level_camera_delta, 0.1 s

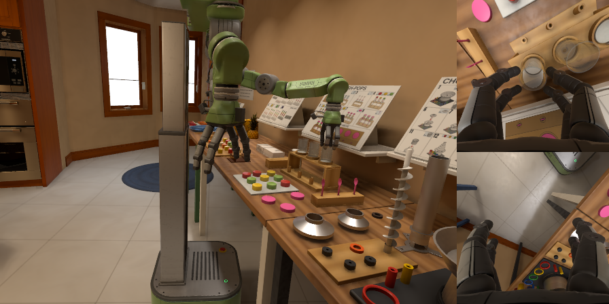R -3 177 621, 0 100 0, 65 0 76, 126, tips 18 -74 147, 18 74 147, -18 74 147, -18 -74 147. L 448 223 1105, 0 100 -1, 12 1 99, 41, tips 19 29 147, 18 -29 147, -18 -28 147, -18 27 147. Base. Camera 415, 1 24 97, 100 -5 0

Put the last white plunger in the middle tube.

R500500500i500500500m500500500 L500500500500500500503t500502500i500498500m500498500r500503500 B500500500
